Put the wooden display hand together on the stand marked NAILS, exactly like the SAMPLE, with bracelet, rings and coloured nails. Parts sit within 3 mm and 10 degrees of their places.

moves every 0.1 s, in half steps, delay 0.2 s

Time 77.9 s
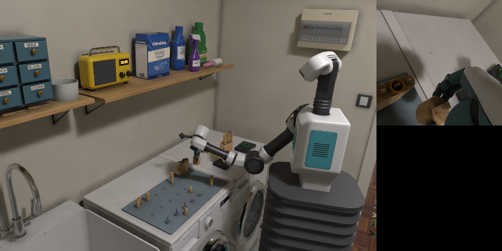C521 R520696647500600500504500600037t515521624i523572625m506572625r490541557l478541551e589674591

R539482600
R541486597
R545486595502498501500
R549488592502496501500
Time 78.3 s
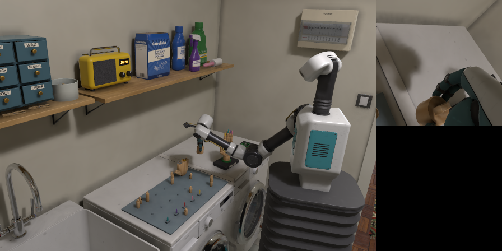C521 R526689666500600499502501600037t515520624i524572625m506572625r490543556l478542551e592672606

R555490591501496498500
R556492590501496498500
R560494587
R565496586502498501500
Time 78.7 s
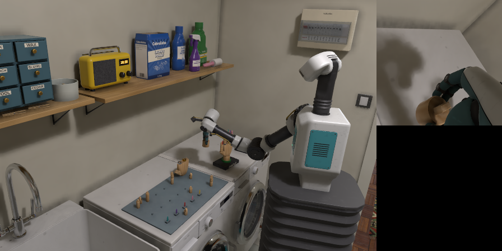C521 R536688686500600500499500600037t515521624i524572625m506572625r489543556l478542551e600669621

R569496581502496501500
R572496576
R576496574500498500500
R580498572500498500500
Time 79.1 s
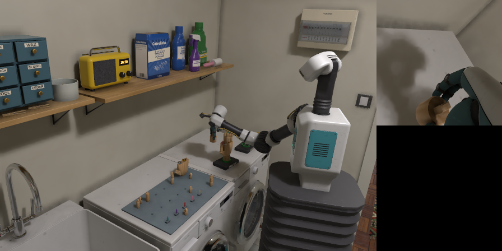C521 R549688705500600500497500600037t515521624i524572625m506572625r489543556l478542551e613665635

R580500567502496501500
R584502565502496501500
R588504563
R591506558500498500500
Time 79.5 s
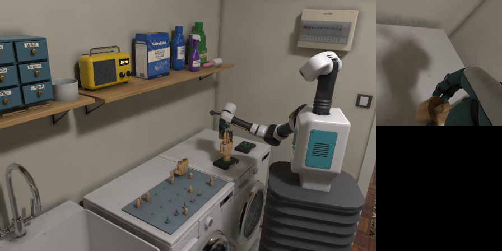C521 R565688720500600500495500600037t515521624i524572625m506572625r489543556l478542551e629658645

R593508555500496500500
R592508549
R588510544502498501500
R586514537502498501500
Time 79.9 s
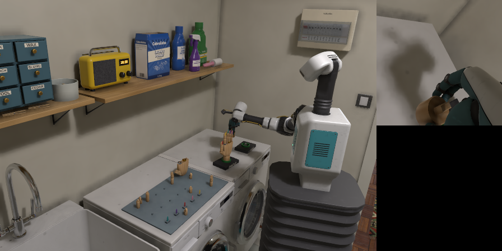C521 R584691734501600500492500600037t515521624i524572625m506572625r489543556l478542551e646647653

R585520535500498500500
R573530527500498500500
R556544518
R534548506
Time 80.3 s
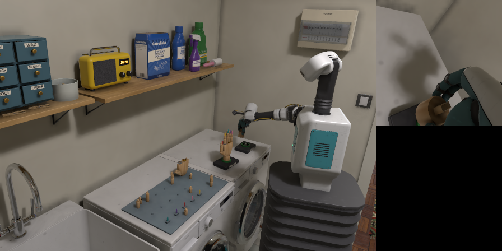C521 R602695743500600500491500600037t515521624i524572625m506572625r489543556l478542551e658630657

R514542497
R502526494
R499512494
hold
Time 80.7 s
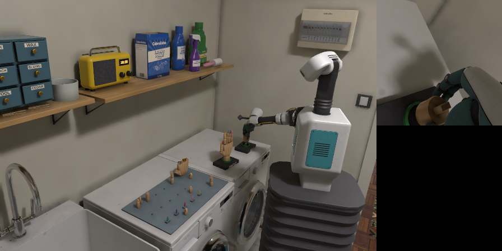C521 R610706746500600500490500600037t515521624i524572625m506572625r489543556l478542551e657639654

R502496494
hold
hold
hold
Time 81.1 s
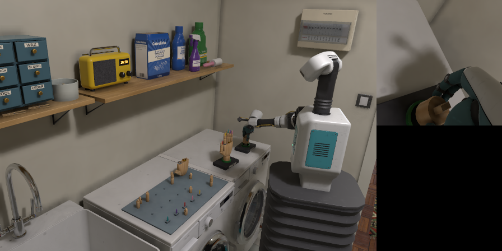C521 R610707746500600500490500600037t515521624i524572625m506572625r489543556l478542551e657641654

hold
hold
R500494493
hold
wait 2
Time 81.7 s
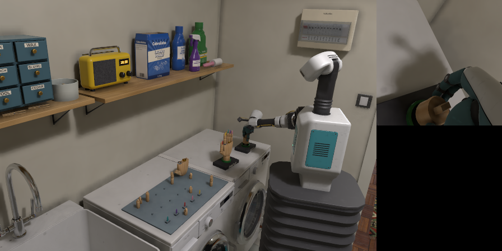C521 R610707746500600500490500600037t515521624i524572625m506572625r489543556l478542551e657640654

R501496496501496498500
R502500497502494497500
R502504497
R501506496
R501510496
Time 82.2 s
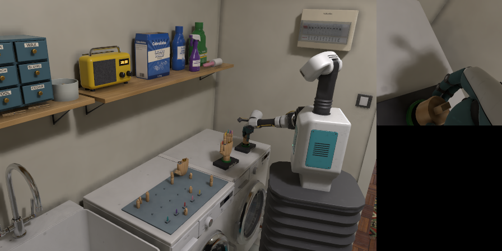C521 R610707746501600501488499599037t515521624i524572625m506572625r489543556l478542551e657641654

R501514496
R501518496
R499518494
R500510493
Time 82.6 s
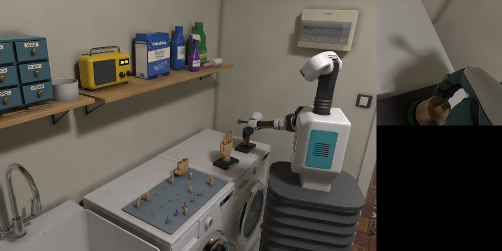C521 R610710746501600501487499599037t515521624i524572625m506572625r489543556l478542551e655644653

hold
Rt502511499i499494499m500494498
hold
Rt502511498m500493498
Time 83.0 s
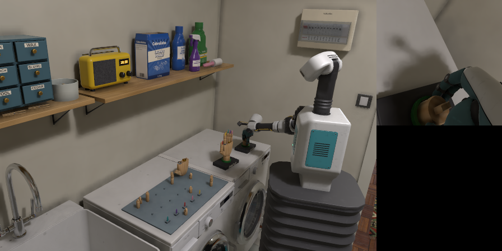C521 R610713746501600501488499599037t515521624i524573625m506572625r489543556l478542551e653647652

Rt501506499i499497499m500497499
Rt500500499i500499500m500500501
Rt500498500i500502500m500502500
Rt500496500i500504500m500504500
R501494496t500492500i500507500m500508499r500499502l500499501
Rt500494500i500506500r501497503l501497503
Rm500504500r500499505l500499504
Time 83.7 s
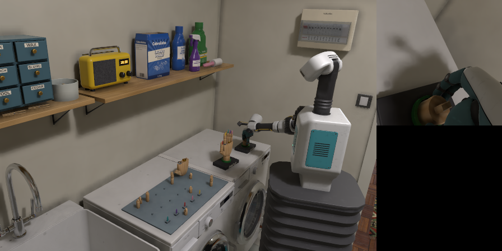C521 R610714746501600501488499599042t515519624i524575625m506575626r489543556l478542551e653647652

Ri500501500r500499503l500499503
Rm500499500r500500502l500501504
Rm500499500r500500502
Rr500500502
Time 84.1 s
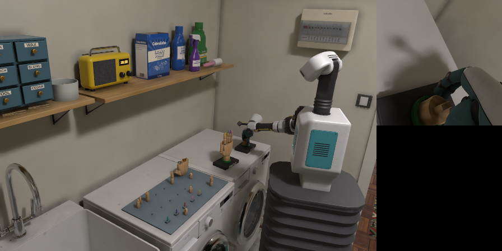C521 R610714746501600501488499599053t515513624i524581625m506582625r490541561l478540555e653647652

Rr500500502l500500501
Rr500500502
Rr500500502
Rr500500502l501500501
R501484496
R501466496l501499501
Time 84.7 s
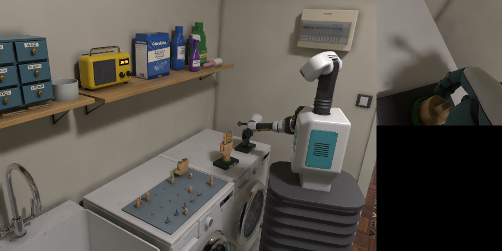C521 R610713746501600501488499599053t515513624i524581625m506581625r490541564l478540558e653647652

R502444497
R502428497
R499430494498500499500t500512500i500488500m500488500
R498448492497500498500t500504500i500498500m500498500
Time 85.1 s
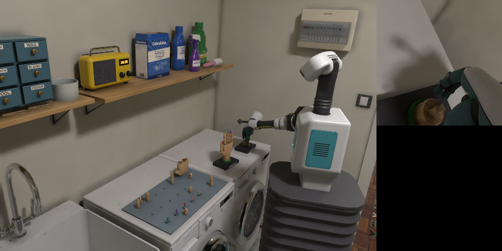C521 R610708746501600501488499599053t515513624i524581625m506581625r490541565l479540559e657641654

R496464492495500497500t500511499i499495499m500495499r500500498l500500499
R488472490493500496500t500503500i500495500m500495500r500500501l500500501
R475480483492500494500i500495500m500495500l500500501
R465484477491500492500t500502500i500496500m500496500
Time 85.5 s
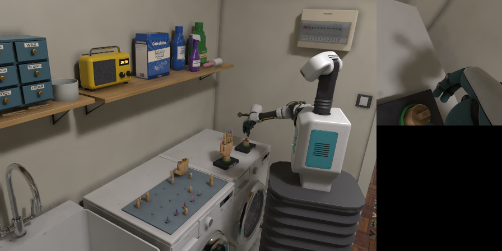C521 R609697746503600500488501599041t515520624i524576625m506575625r490541565l479539559e659627658

R451486470491500492500t500505499m500497499r500500499l500500499
R438486464492502494500t501513497i499494499m500494498r500500497l500500497
R423488456492502494500t500501500i500499500m500499500r500499500l501500500
R412490449493500493500t500506499i500496499m500496499r500500499l501500499
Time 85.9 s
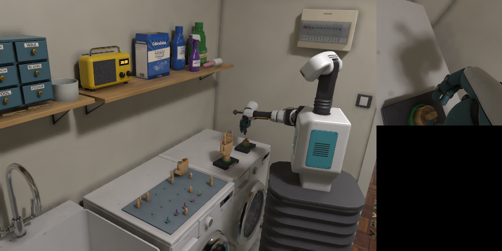C521 R602694742507599493488508599030t515525624i523570625m506569625r490541566l479539560e652638656

R407492441494500494500t499494502i501502501m500503501r500500502l500500501
R405492437495502497500r500500501l500500501
R409492435497502498500
R411494432497500498500i500501500
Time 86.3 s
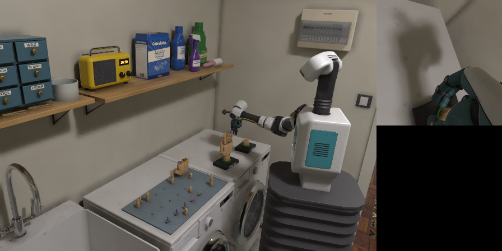C521 R585693733511599488489514598020t515531623i523566625m506566624r490540565l479539558e634650651

R413496428497500498500t500499500
R415498425497502498500
R419500423
R423500420
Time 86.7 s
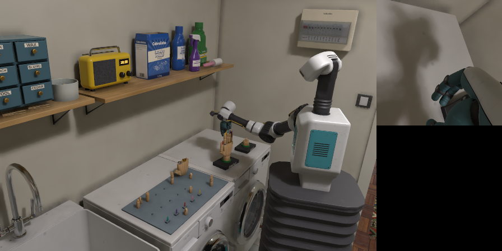C521 R565692719513598485490516598028t515525624i524569626m506569625r490540566l479539559e617656644

R425500417500502500500
R431500416
R431502412
R435504409
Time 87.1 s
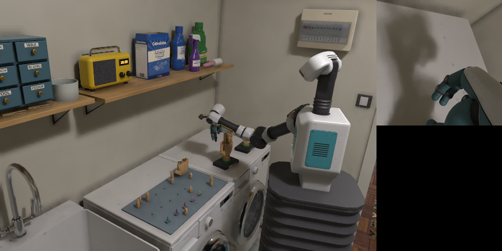C521 R549693703513598484492517598029t515525624i524569626m506569625r490540566l479539559e604660634

R439506407502502501500
R443506405503502502500
R446506404
R449508399503500502500
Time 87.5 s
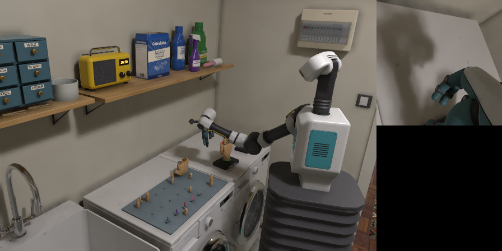C521 R534694684513598484493517598029t515525624i524569626m506569625r490540566l479539559e594664622

R452510399504502505500
R456512396504502505500
R460514397507502504500
R465518398508500506500
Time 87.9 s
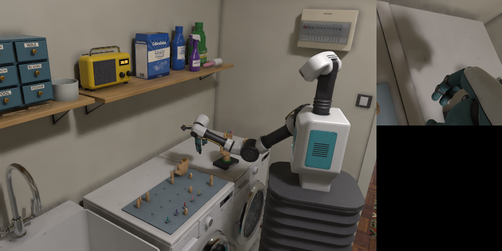C521 R523697664511599487493514599029t515525624i524569626m506569625r490540566l479539559e587667607

R470526401509500508500
R474532406514500512500
R481538430514502512500
R493540464509500508500
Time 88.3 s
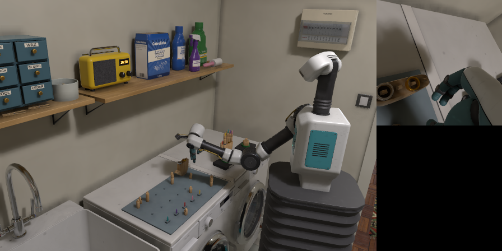C521 R515701643506600493493508599029t515525624i524569626m506569625r490540566l479539559e585671590

R499532490
R501518498502500501500
hold
hold
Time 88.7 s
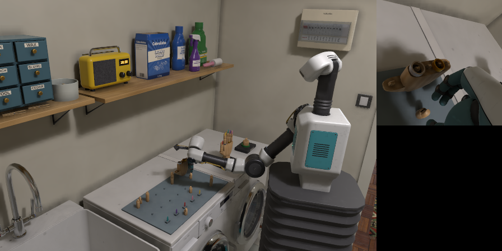C521 R512709634501600500494500600029t515525624i524569626m506569625r490540566l479539559e588674581

R502496497
hold
hold
R501496498
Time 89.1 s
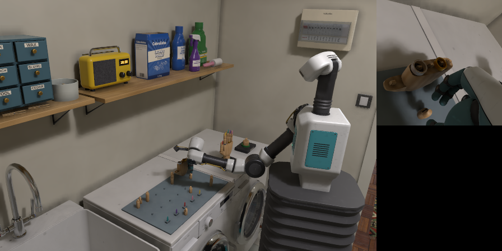C521 R512710634500600500494500600029t515525624i524569626m506569625r490540566l479539559e588674581

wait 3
R501496498
R503498499
hold
hold
R501496498
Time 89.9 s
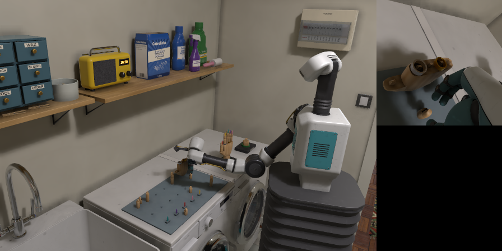C521 R512710634500600500494500600029t515525624i524569625m506569625r490540566l479539559e588674581

hold
R501498498
R500508500
R500522500
R500534500
R501540498t500505500i500495500m500496500
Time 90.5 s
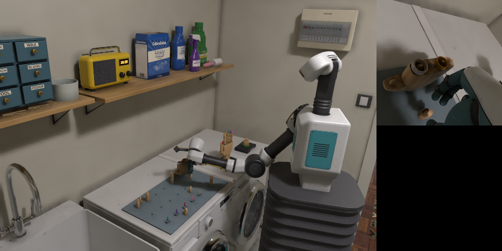C521 R512712635500600500494500600029t515525624i524569626m506569625r490540566l479539559e588675582

R502534497
R502524497t500505500i500494500m500496500
R501512498t500504500i500494500m500496500
Rt500504500i500494500m500496500
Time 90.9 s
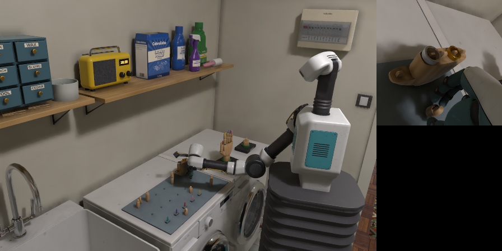C521 R512720635501600500494500600021t515529624i524564626m506565625r490540566l479539559e589675582

Rt500504500i500494500m500496500
Rt500504500i500494500m500496500
Rt500499500i500499499m500495500
Rt501506498i499497498m500499499
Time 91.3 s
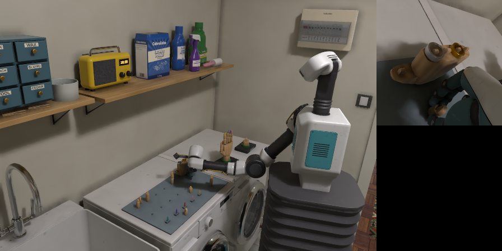C521 R512721635500600500494500600012t515533625i524558626m506561625r490540566l479539559e589675582

Rt501512496i498495498m500497498r500500497l500500498
Rm500498498
Rm500496498r500500497l501500497
R502486497498500499500r500500497
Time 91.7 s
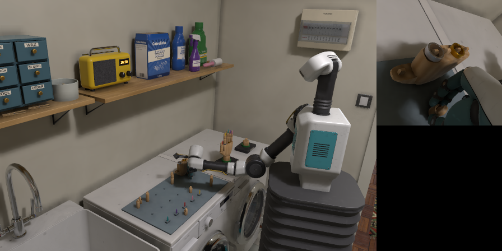C521 R512721635500600500494500600010t515534624i524557626m506561625r490540564l479539558e589675582

R502468497498500496500i499494498r500500497l501501498
R498454492494490491500r500500497l500500498
R497448483488472485500m500495498r500500497l500500498
R498452474486458486500t502510497l500500498
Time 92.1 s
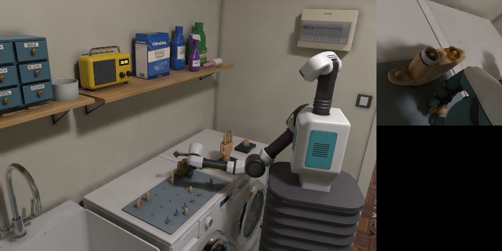C521 R512718634503600499493501600010t515534624i524557626m506561625r490540561l479540555e589675582

R499458468486450488500t502511497r500501498l500501498
R502468465487446494500m499494498l500501498
R502474465488444497500r500501498
R500478464488442499500m499493497r499501499l500501499
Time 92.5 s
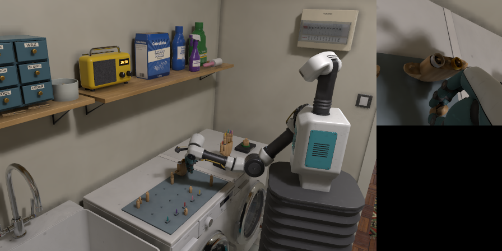C521 R512709629513599492464513592009t516535624i524555625m507561625r490540558l479540553e588674582

R501482462487442501500t500511497m500492497l500501499
R501484462488444504500i499495498r500501499
R500484464489444505500t499512496r500502499
R500486464489444505500m500492496
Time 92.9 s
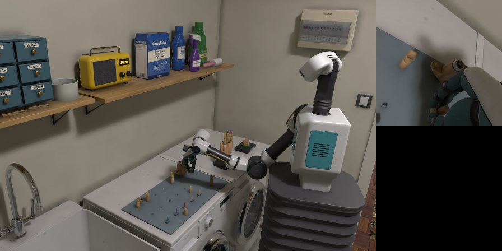C521 R512705622517598489430520568008t516535624i523555625m506561625r490541557l478542551e591676581

R503488463489444505500t499513496m500491496
R503490463490442508500i499497499
R503492463490444508500
R501494462492444509500
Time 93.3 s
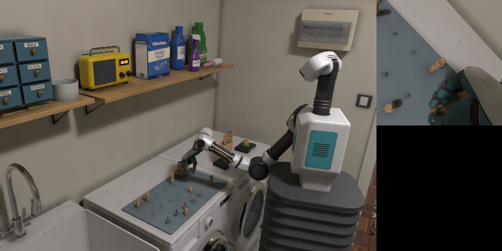C521 R512703614518598490408520533008t515535624i523554625m506561625r490543556l478542551e593678582

R501496462493444510500
R504498462495442511500
R504500462495442511500
R503504463497444515500
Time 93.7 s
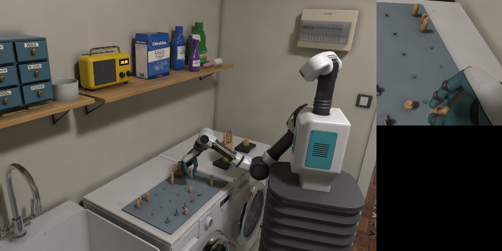C521 R512703607515598492401515491008t515535624i523555625m506561625r490543556l478542551e595679584

R504510464502448518500
R505516470507458519500
R504520479509474515500
R502516489507490512500
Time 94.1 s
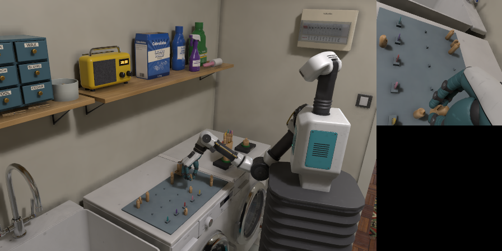C521 R512705600507600497412504454008t515535624i523555625m506561625r490543556l478542551e597680585

R502510497
hold
hold
hold
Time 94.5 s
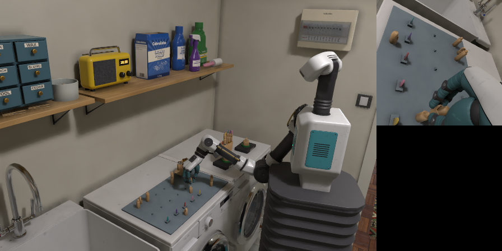C521 R512708599500600501415501447008t515535624i523555625m506561625r490543556l478542551e600682583

hold
R503504495499504504500
R507510493500508507500t498513496i500498500
R506512494
R502510497501502503500
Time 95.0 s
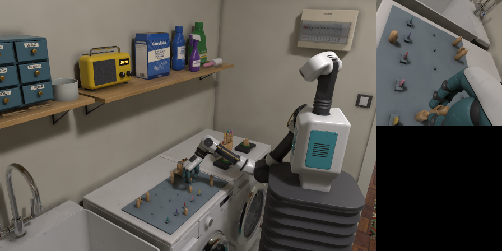C521 R512709599499600501415500448008t515535624i523555625m506561625r490543556l478542551e601683583

R501512498
R501512498
R501510498
R501510498
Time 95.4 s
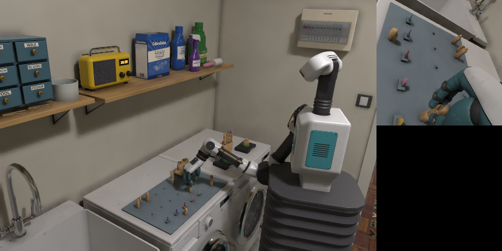C521 R512712598497600500413497450008t514535624i524554625m506562625r490543556l478542551e603684582

hold
Rt500513495m499490495
R502500497
hold
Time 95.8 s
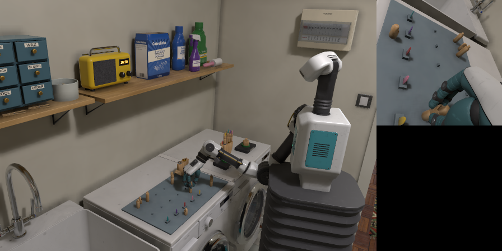C521 R512714598497600500413497450008t514535624i524554625m506562625r490543556l478542551e604684582

R501498498
hold
Rt500506498i500499499m500495498
Rt499500500i500499500m500499500
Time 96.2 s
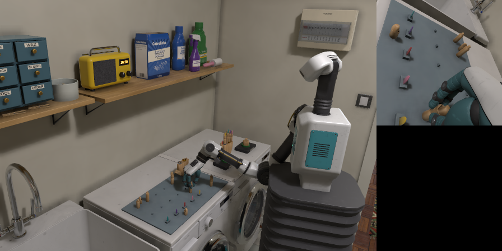C521 R513714598497600501413497450007t514536624i524554625m506562625r490543556l478542551e604684582

R501496498t500498500i500502500m500502500
Rt500496500i500505500m500504500
Rt500492500i501513500m500508500r500499502l500499501
Rt501493500i500512500r500497503l500499503
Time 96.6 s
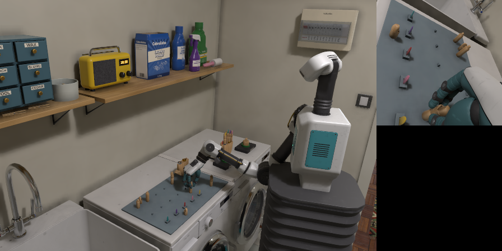C521 R513714598497600500413497450010t514534624i524555625m506563625r490543556l478542551e604684582

Ri500507500m500501500r500499505l500499503
R501494496r500499503l501499505
R501478496r500500502
R501460498500502500500t500498500i500502500m501500500r500500502l500500503
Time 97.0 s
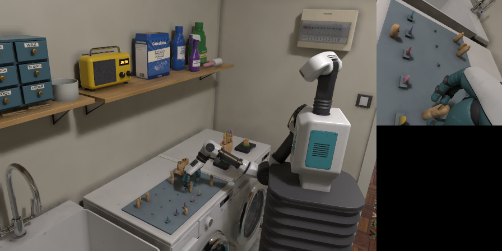C521 R513714598497600501413498450027t515527624i524567625m506570625r490541559l478541554e604684582

R505436503500504500500m501501500r500500502l500500502
R509422511500508500500r500500502
R521428526500520500500r500500502
R531444540500530500500r500500502l501500501
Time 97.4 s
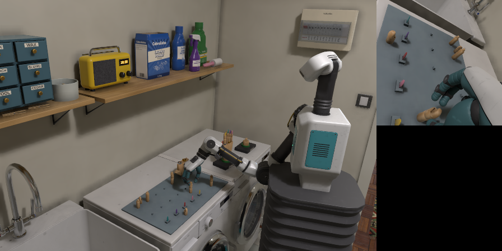C521 R513707598497600501413497451029t515525624i524569625m506568625r490541562l478540558e602684582

R538462547498536499500r500500502
R541472551500538500500l500499501
R540482553500540500500
R540486553500540500500
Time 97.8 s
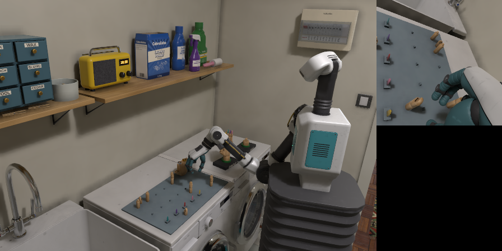C521 R518695606497600501405497469030t515525624i524569625m507569625r490541565l479540559e605685586

R540492553501540498500
R541498554501540498500
R540506553500538500500
R536512548500536500500
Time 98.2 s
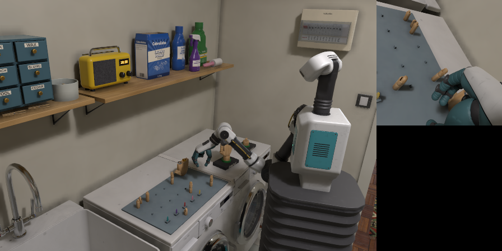C521 R527693618497600501400497498030t515525624i524569625m507569625r490541565l478539560e613687592

R527520535501526498500
R517524518503516499500
R507516504
hold
